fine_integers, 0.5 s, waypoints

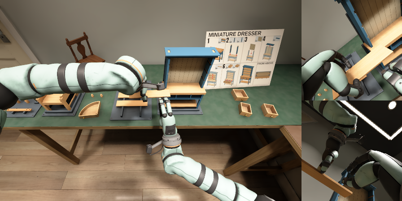R 474 -41 177, 97 20 11, -10 -7 99, 16, tips 13 25 105, 18 53 105, 3 53 105. L 528 14 163, 3 -18 -98, -100 -3 -3, 20, tips 14 -16 91, 14 -60 92, 5 -37 53. Base. Camera 182 -1 522, 66 -1 -75, -1 -100 0
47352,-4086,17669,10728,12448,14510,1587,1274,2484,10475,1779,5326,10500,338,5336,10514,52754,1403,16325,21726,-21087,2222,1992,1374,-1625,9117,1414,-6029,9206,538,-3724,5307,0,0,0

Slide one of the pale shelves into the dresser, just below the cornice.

48827,-1975,16180,10450,12320,12220,1556,1290,2455,10463,1777,5332,10499,339,5340,10579,52745,1427,16325,21721,-21087,2224,497,1389,-2625,8801,1575,-4941,8800,540,-3675,5381,-5,6,3
